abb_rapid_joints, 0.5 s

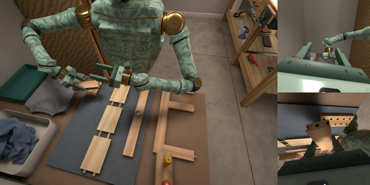R joints 88 71 -95 122 133 -76 -45, 351 -215 937, -21 52 -83, -95 -31 4, 50. L joints 46 33 -55 122 -62 17 -80, 397 -59 1127, 11 -96 26, -97 -17 -20, 78. Torso joints 315. Base. Camera 788 249 1569, -57 -17 -80, -24 97 -3
T_ROB_R: MoveAbsJ [88.1,70.8,-95.4,121.5,133.1,-76.1,-44.9], vmax, fine, tool0;
T_ROB_R: g_MoveTo 49.8;
T_ROB_L: MoveAbsJ [46.2,32.8,-55.4,122.3,-62.0,16.8,-80.4], vmax, fine, tool0;
T_ROB_L: g_MoveTo 77.7;
Set_torso [315.0];
Set_base [0.0,0.0,0.0];

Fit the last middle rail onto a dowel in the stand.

T_ROB_R: MoveAbsJ [87.3,70.6,-95.1,120.8,132.9,-75.5,-48.1], vmax, fine, tool0;
T_ROB_R: g_MoveTo 39.5;
T_ROB_L: MoveAbsJ [62.9,28.1,-64.1,118.6,-77.6,46.9,-118.0], vmax, fine, tool0;
Set_torso [316.2];
Set_base [-0.1,-0.2,0.0];
